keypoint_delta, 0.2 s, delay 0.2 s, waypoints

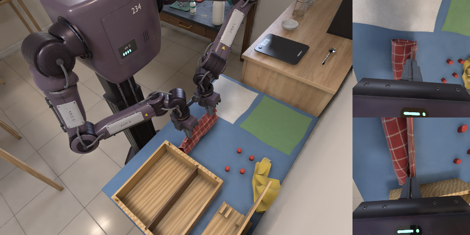R -29 799 489, 15 98 -13, 75 -20 -63, 2. L 74 798 603, 15 98 -13, 74 -19 -64, 2. Base. Camera 901, -8 80 59, 99 10 0

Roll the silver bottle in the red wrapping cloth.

R467512526520497485512495491 L471511524505498495511498489 B500500500
